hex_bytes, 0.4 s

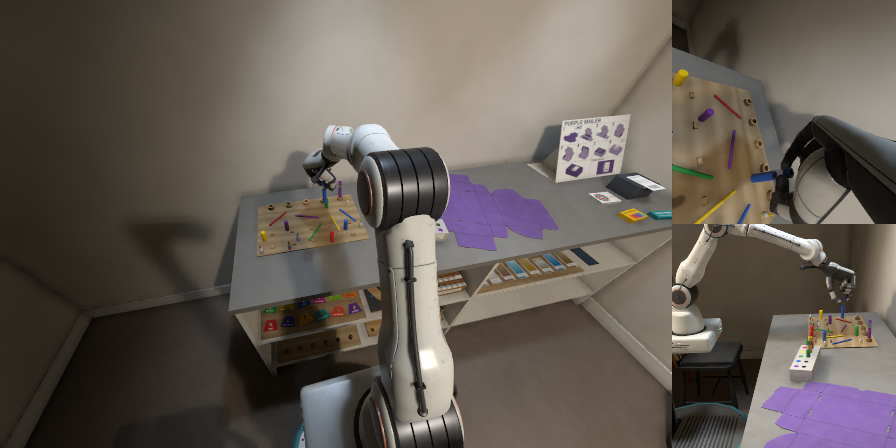R -45 553 796, 23 94 27, -74 -1 68, 3, tips 24 48 154, 26 79 157, 9 64 89, -14 60 80, -31 59 72. Base. Camera 1519, 0 69 72, 100 0 0

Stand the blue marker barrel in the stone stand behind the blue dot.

5783EC80782E8058A8FFF800800800800800800800800800800800800800800800800800800
